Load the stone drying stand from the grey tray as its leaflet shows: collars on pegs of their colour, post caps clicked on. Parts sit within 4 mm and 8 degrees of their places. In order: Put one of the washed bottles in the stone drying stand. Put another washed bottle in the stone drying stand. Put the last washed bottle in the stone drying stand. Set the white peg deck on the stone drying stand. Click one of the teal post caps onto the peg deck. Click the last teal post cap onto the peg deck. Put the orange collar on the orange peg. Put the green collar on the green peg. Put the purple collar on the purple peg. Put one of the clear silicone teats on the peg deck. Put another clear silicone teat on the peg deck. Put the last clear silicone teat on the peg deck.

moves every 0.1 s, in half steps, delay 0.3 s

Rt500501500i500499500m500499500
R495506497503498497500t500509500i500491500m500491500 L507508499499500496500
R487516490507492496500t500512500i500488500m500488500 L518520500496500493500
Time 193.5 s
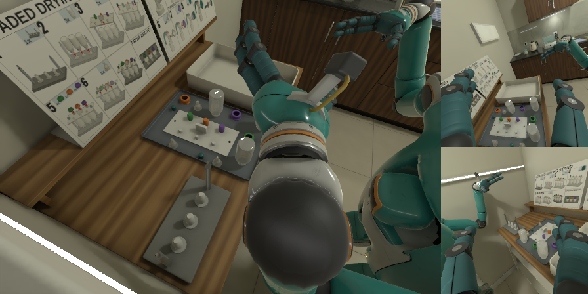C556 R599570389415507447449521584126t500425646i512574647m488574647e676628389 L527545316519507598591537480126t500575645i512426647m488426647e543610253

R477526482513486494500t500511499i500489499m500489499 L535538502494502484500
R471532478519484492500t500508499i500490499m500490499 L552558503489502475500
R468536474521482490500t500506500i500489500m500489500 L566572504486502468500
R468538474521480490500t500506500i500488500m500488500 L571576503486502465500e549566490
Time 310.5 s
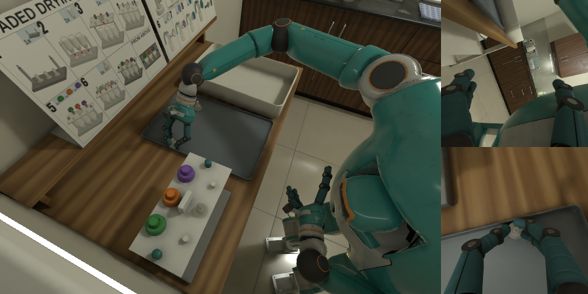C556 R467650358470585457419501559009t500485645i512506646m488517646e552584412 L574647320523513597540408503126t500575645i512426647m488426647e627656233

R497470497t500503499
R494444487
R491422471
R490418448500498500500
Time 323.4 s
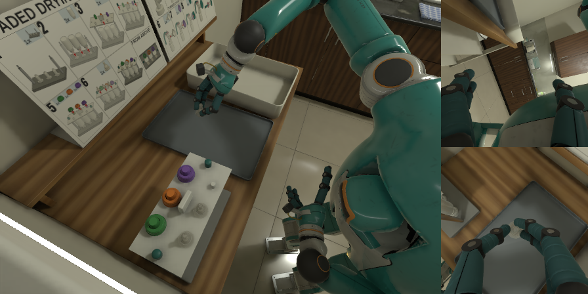C556 R492614363451585484463496593010t500485646i512507647m488516647e577553421 L574647320523513597540408503126t500575645i512426647m488426647e627656233

R516470395502476499500
R518476394502474499500
R516476395500476500500
R517480392500476500500
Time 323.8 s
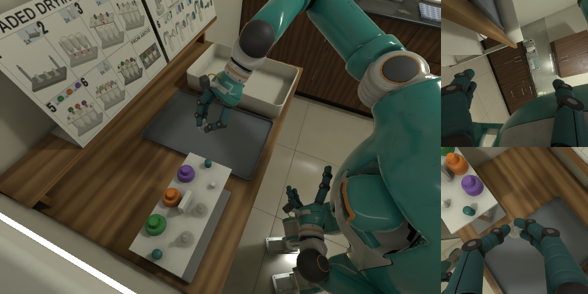C556 R496607340455586476446495584010t500485646i512507647m488516647e565556418 L574646320523513597540408503126t500575645i512426647m488426647e627656233

R518486394500476500500
R515500406500480500500e433512439
R512512424501484502500e447508443
R508520454
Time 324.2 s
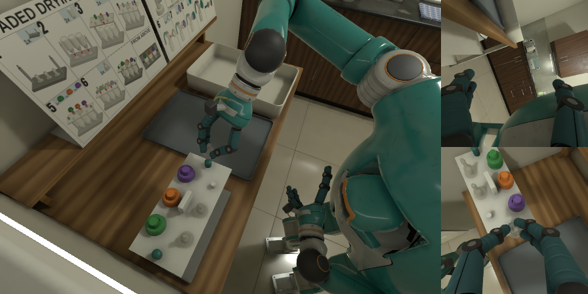C556 R500602317460586469432495573010t500485646i512507647m488516647e548560408 L574647320523513597540408503126t500575645i512426647m488426647e627656233

R503522482500496500500
R502516499
hold
hold
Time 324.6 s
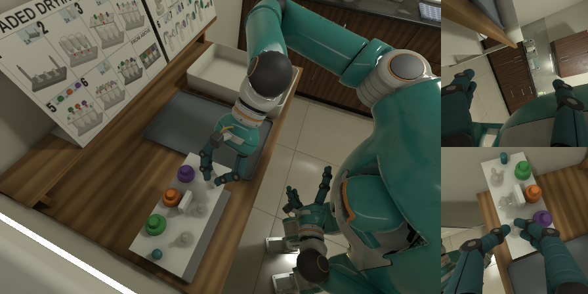C556 R502605303463586466425494566010t500485646i512507647m488516647e536563396 L574647319523513597540408503126t500575645i512426647m488426647e627656233

hold
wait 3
R501502502491502502500
R503504503484502503500
R502512506483500504500
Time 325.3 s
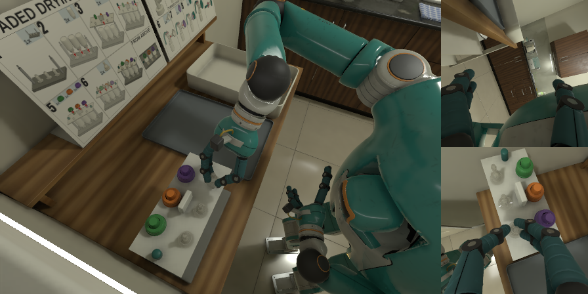C556 R502606303463586466425494566009t500485646i512507647m488516647e536564396 L574647320523513597540408503126t500575645i512426647m488426647e627656233

R501520504484500503500
R501522502490500503500
R502518499t500503499i500499500m500497499
R500512500500500500500t500501500m500499500
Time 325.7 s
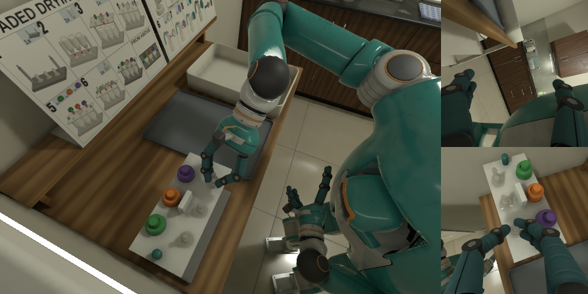C556 R502607304461582459425498567009t500485646i512507647m488516647e539566401 L574647320523513597540408503126t500575645i512426647m488426647e627656233

R500508500t500499500i500501500m500501500
Rt500498500i500502500m500502500
Rt500496500i500504500m500504500
Rt500495500i500505500m500505500
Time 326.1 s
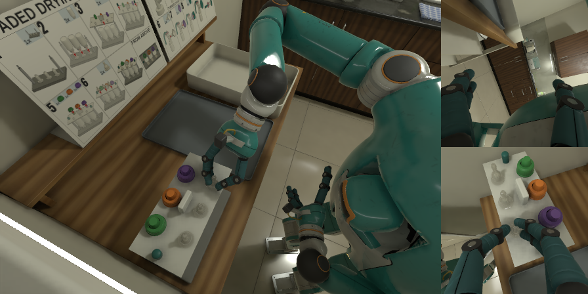C556 R502611304460580455425500567010t500484646i512507647m488516647e541569403 L574647320523513597540408503126t500575645i512426647m488426647e627656233

Rt500494500i500515500m500508500
Ri500512500m500504500
Rm500501500
R501496502
